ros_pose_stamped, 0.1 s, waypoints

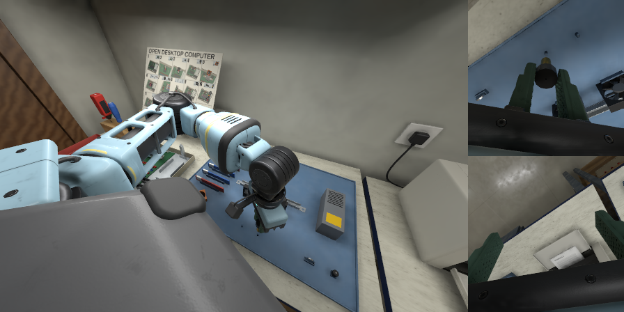R 331 -374 400, 0 0 -100, 0 100 0, 110. L 366 166 91, -1 0 -100, 44 90 0, 25. Base. Head 49 41. Camera 180 63 509, 49 56 -66, 75 -66 0
right_pose: {position: {x: 0.3310, y: -0.3739, z: 0.4001}, orientation: {x: 0.000, y: 1.000, z: 0.000, w: 0.001}}
right_gripper: {position: 0.1100}
left_pose: {position: {x: 0.3665, y: 0.1657, z: 0.0906}, orientation: {x: -0.224, y: -0.975, z: 0.001, w: 0.003}}
left_gripper: {position: 0.0249}
base: {forward: 0.0000, left: 0.0000, turn_left: 0.000}
head: {pan: 0.851, tilt: 0.721}

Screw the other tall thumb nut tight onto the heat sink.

right_pose: {position: {x: 0.3309, y: -0.3738, z: 0.3999}, orientation: {x: 0.000, y: 1.000, z: 0.000, w: 0.000}}
left_pose: {position: {x: 0.3637, y: 0.2081, z: 0.1406}, orientation: {x: -0.170, y: -0.985, z: 0.002, w: 0.002}}
left_gripper: {position: 0.0000}
base: {forward: 0.0000, left: -0.0002, turn_left: 0.000}
head: {pan: 0.836, tilt: 0.721}
